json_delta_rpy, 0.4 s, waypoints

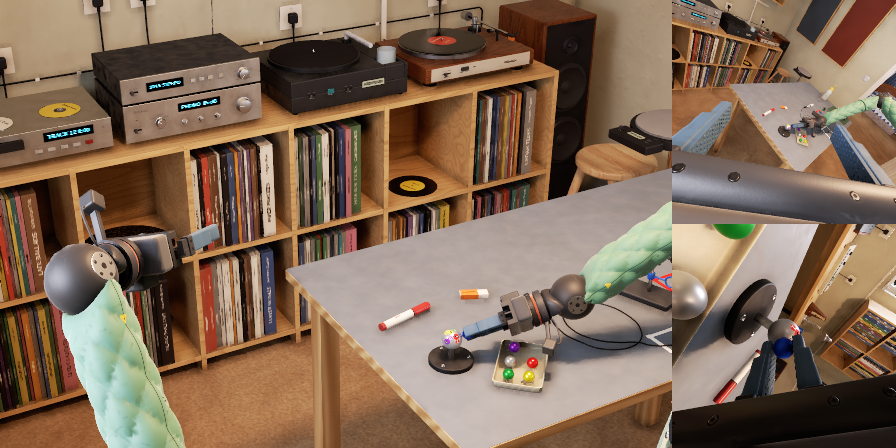R 583 -523 66, 83 44 -34, -10 72 69, 20. L 843 74 511, -1 -98 -20, -96 -5 29, 110. Camera 107 1154 1185, 37 -81 -45, -91 -41 -1

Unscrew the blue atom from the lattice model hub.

{"right": {"position": {"x": -0.9, "y": 0.3, "z": 0.7}, "rotation": {"roll": 19.1, "pitch": 11.2, "yaw": -6.0}, "grip": 0.29}, "left": {"position": {"x": -0.6, "y": -0.1, "z": 0.4}, "rotation": {"roll": -0.1, "pitch": -0.1, "yaw": 0.0}}}
